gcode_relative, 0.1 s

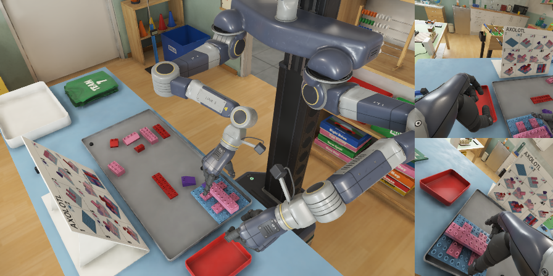R 414 115 857, 1 0 -100, 100 -3 1, 70, tips 15 -12 123, 15 101 125, 6 44 74, -10 40 66, -21 39 60. L 513 304 950, -4 -68 -73, -99 -5 10, 15, tips 17 -26 107, 17 -67 108, 6 -44 74, -10 -40 66, -22 -39 59. Base. Camera 831 625 1649, -45 -60 -67, -78 63 -4

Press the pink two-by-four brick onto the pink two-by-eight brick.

T1 G91 G1 X2.9 Y-4.8 Z3.7 A0.0 B0.0 C0.3 S60.9
T1 M100 (thumb) 0.0 7.5 0.4
T1 M100 (index) 0.0 -7.1 0.9
T2 G91 G1 X0.0 Y0.0 Z0.0 A0.0 B0.0 C0.0 S15.0
